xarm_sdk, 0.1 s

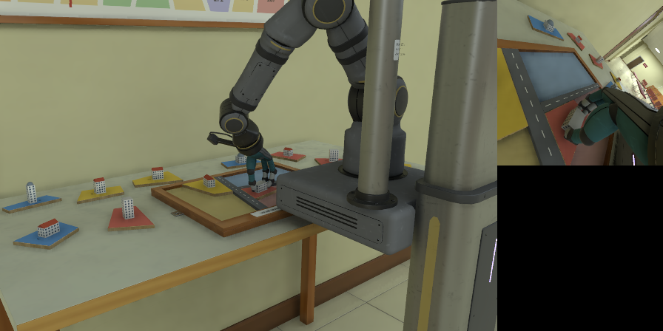R 293 134 36, 0 0 -100, 21 -98 0, 33, tips 12 17 105, 18 62 105, 3 62 105. Base. Camera -526 796 378, 76 -59 -27, -61 -79 0
arm.set_servo_cartesian([292.6, 134.2, 36.0, 180.0, 0.0, 12.0])
arm.set_gripper_position(346)
arm.move_thumb(12.4, 16.8, 104.7)
arm.move_index(18.1, 61.9, 105.4)
arm.move_middle(3.3, 62.4, 105.1)
base.move(0.0, 0.0, 0.0)

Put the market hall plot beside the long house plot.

arm.set_servo_cartesian([292.0, 135.1, 34.6, 180.0, 0.0, 12.1])
arm.set_gripper_position(328)
arm.move_thumb(12.5, 15.9, 104.6)
arm.move_index(18.1, 61.0, 105.4)
arm.move_middle(3.4, 61.1, 104.7)
base.move(0.1, 0.0, 0.0)
